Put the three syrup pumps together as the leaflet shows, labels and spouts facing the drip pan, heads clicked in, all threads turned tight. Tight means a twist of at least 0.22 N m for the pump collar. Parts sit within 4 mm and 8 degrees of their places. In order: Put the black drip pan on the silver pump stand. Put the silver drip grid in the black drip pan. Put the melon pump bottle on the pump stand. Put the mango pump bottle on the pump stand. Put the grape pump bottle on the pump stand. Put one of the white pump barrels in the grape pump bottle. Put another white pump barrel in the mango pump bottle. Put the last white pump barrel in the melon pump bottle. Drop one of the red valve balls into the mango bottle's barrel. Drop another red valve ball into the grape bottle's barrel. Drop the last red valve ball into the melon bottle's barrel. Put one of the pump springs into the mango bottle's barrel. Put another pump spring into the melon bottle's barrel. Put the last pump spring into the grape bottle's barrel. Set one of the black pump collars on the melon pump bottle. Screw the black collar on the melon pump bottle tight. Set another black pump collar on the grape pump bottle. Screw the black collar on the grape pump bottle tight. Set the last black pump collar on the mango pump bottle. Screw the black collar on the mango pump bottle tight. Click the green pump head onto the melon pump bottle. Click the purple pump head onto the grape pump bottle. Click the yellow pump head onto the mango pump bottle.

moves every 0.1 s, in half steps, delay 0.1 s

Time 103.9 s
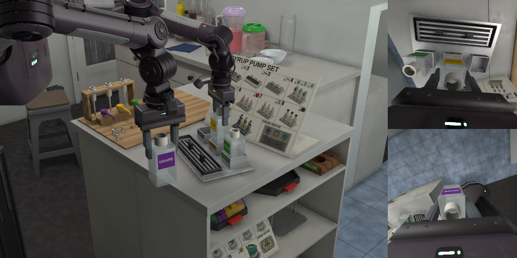C526 R478634493500600500411500454055e426537446 L518666610501600500458500591055e449573626

hold
L496502502
L496498502
L496494502
L496490502
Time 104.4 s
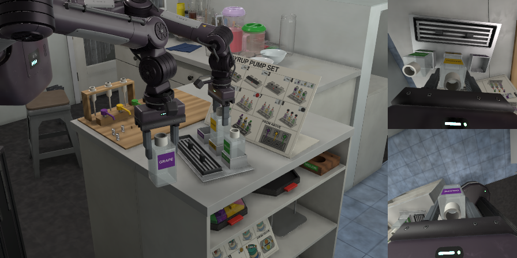C526 R478634493499600500411500454055e426537446 L519666610500600500458500591055e449573626

hold
hold
hold
hold
hold
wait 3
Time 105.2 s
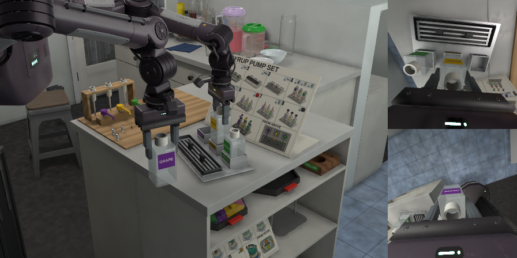C526 R478634493499600500411500454055e426537446 L519665610500600500458500591055e449572626

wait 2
L496500500
L496502500
L494504500
L494504500
L494504502
L494502500
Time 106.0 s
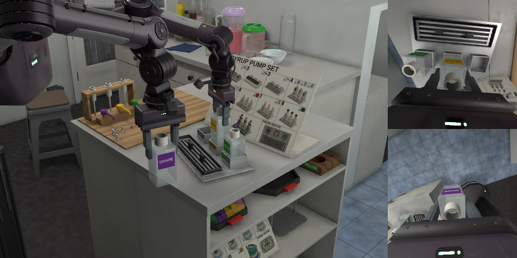C526 R478634493499600500411500454055e426537446 L519666610501600500458500591055e449573626

L496500500
L496498500
hold
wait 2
L494504500
L494512500
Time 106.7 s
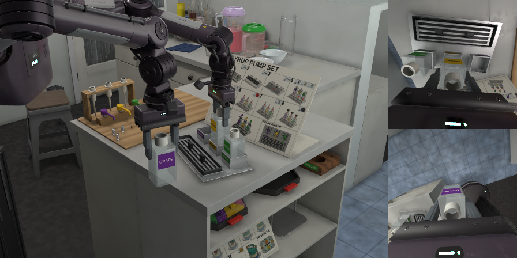C526 R478634493499600500411500454055e426537446 L519667610501600500458500591055e449574625

L494522500
L496530500
L496530500
L496524500
L496512502
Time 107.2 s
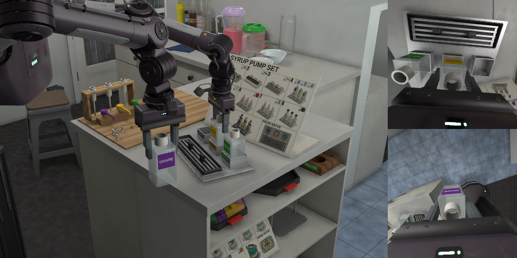C526 R478634493499600500411500454055e426537446 L519674610500600500458500591055e450578622

L494506500
hold
hold
hold
L494498500500500500521
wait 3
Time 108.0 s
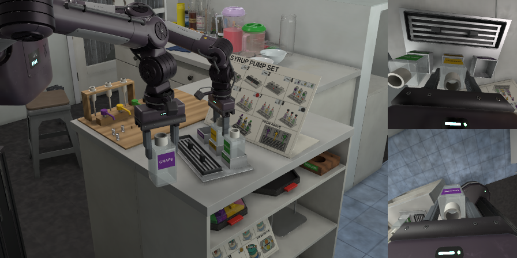C526 R478634493499600500411500454055e426537446 L519676610500600500458500591055e450579622

hold
hold
hold
hold
R498500500500506500500 L494492500
R498504500500518500500 L494484500
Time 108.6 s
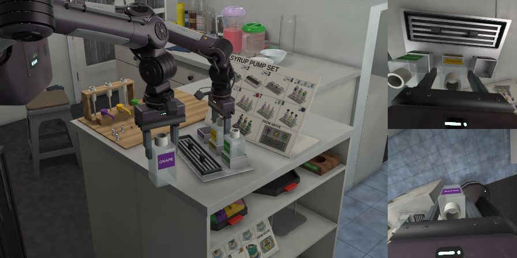C526 R478634493499600500411500454055e426537446 L519676610500600500458500591076e450579622

R498510500500536500500 L494470500
R498516500500558500500 L494454500
R496522500500576500500 L492438500
R498528500500592500500e512528498 L492428498500502500500
R498530500500600500500e512528500 L480432490500510500500e496458518
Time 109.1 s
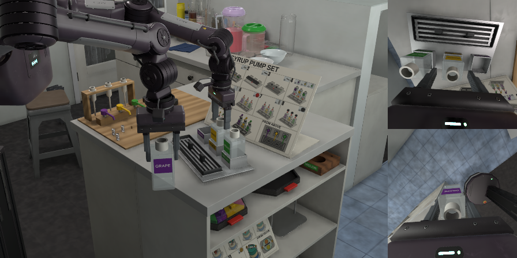C526 R478639493499600500400499504055e428543445 L518664610501600500458500591076e449571628

R498530500500602500500e512532500 L462446475500522500500e491454526
R498530500500602500500e512534498 L441464461500534502500e485460532
R498530500500602500500e512534500 L421482444500546502500e483466530
R498532500500604498500e512534500 L409494434500556502500e484468522
R498532500500604498500e510534500 L401498432500560502500e490480514
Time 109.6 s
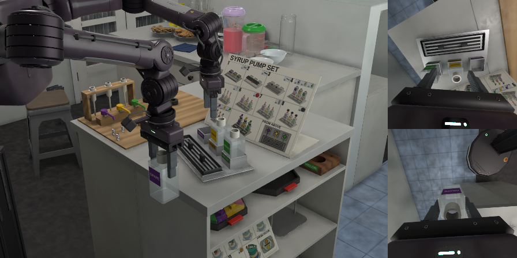C526 R479648493500600501447499585055e430552443 L504654599501600500487500599076e444560638

R498528500500596500500e510532502 L405498432500558502500e494488510
R498524500500584500500e508528504 L417500440500552500500e500492500
R498520500500568500500e506522502 L437500453500540500500
R498512500500546500500 L457500469498526502500
R498506500500524500500 L474498483498514502500
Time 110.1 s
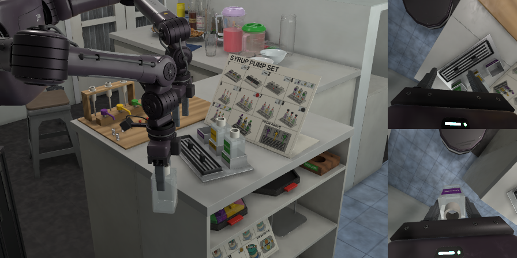C526 R479655493500600500522500598055e431559443 L483654584501600501533499594076e442557640

R498502502500510500500
R498498502 L496498500500502500500
hold
hold
hold
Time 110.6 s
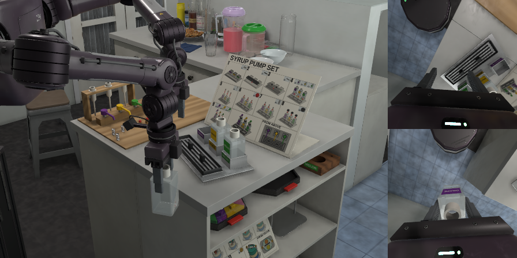C526 R479656493500600500529500596055e431559443 L481654583500600500538500593076e442557640

hold
L500500502
hold
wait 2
B500501502
B500503508
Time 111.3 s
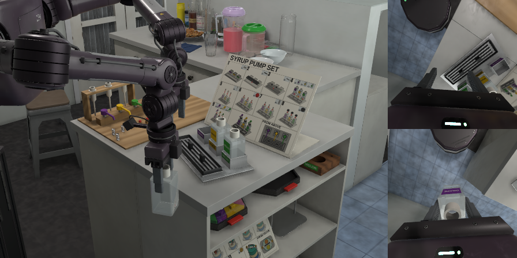C526 R479656493500600500529500596055e431559443 L482654583500600500538500593076e442557640

B499506518
B498509528
B498513536
B498516545
B497518552
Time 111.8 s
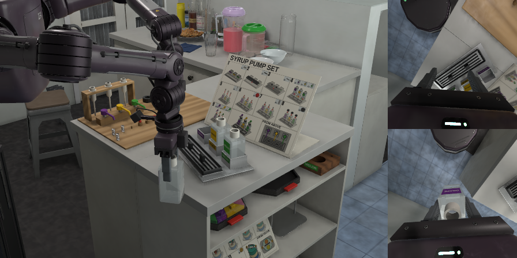C526 R484656513500600500518500598055e442559458 L476654602500600500527500596076e430557655

B496520560
B495522565
L496498500 B495524570
B495525575
B495526578
